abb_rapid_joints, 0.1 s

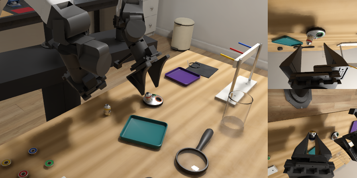R joints 19 36 80 65 66 20, 390 -101 99, -14 37 -92, 6 93 37, 21. L joints 34 21 115 8 118 36, 457 104 58, 69 10 -72, -18 98 -4, 75. Camera 982 -435 510, -63 57 -52, 64 77 6
T_ROB_R: MoveAbsJ [18.8,35.7,80.0,65.1,66.5,20.4], vmax, fine, tool0;
T_ROB_R: g_MoveTo 21.5;
T_ROB_L: MoveAbsJ [33.6,21.3,115.0,7.7,117.7,35.9], vmax, fine, tool0;
T_ROB_L: g_MoveTo 75.0;

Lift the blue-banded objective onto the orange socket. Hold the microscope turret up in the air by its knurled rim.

T_ROB_R: g_MoveTo 11.5;
T_ROB_L: MoveAbsJ [33.7,24.5,110.3,14.3,122.6,44.5], vmax, fine, tool0;
